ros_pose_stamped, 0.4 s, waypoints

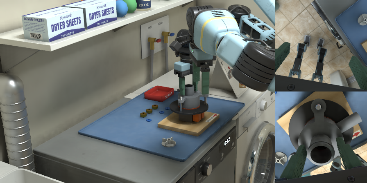R 396 -380 151, 0 0 -100, -86 -51 0, 56. L 432 -20 306, 0 0 -100, 0 -100 0, 110. Base. Camera 735 1301 794, -8 -93 -35, -99 10 -5
right_pose: {position: {x: 0.3964, y: -0.3801, z: 0.1512}, orientation: {x: 0.870, y: -0.493, z: -0.001, w: 0.000}}
right_gripper: {position: 0.0556}
left_pose: {position: {x: 0.4316, y: -0.0203, z: 0.3060}, orientation: {x: 1.000, y: 0.000, z: 0.000, w: 0.000}}
left_gripper: {position: 0.1100}
base: {forward: 0.0000, left: 0.0000, turn_left: 0.000}

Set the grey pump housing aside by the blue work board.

right_gripper: {position: 0.0114}
left_pose: {position: {x: 0.4316, y: -0.0204, z: 0.3059}, orientation: {x: 1.000, y: 0.000, z: 0.000, w: 0.000}}
base: {forward: 0.0000, left: 0.0001, turn_left: 0.000}
